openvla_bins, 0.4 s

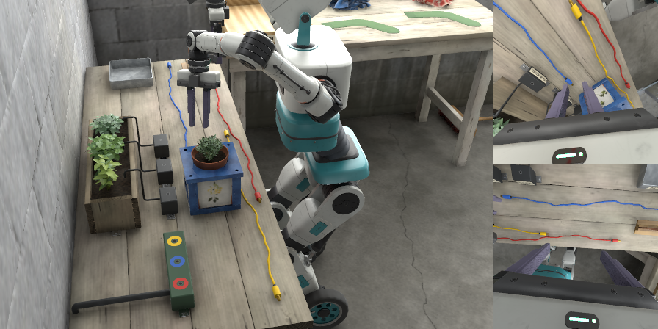R -104 -394 1962, -1 81 59, -12 -59 80, 128. L -153 -132 1794, -2 95 30, 95 12 -30, 35. Base. Camera 1084, 1 -81 -59

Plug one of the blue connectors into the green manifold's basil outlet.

128 128 128 128 128 128 255 101 165 139 110 56 92 69 128 128 128
